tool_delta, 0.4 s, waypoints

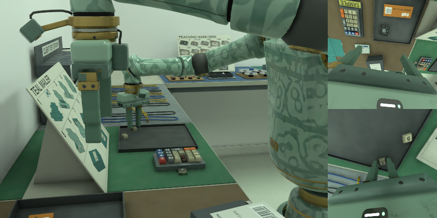R -109 381 1156, 0 100 0, -78 0 -62, 25. L -96 152 479, 0 100 0, -3 0 100, 110. Base. Camera 408, 0 27 96, 100 0 0

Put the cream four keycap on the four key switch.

R501501509500500500500
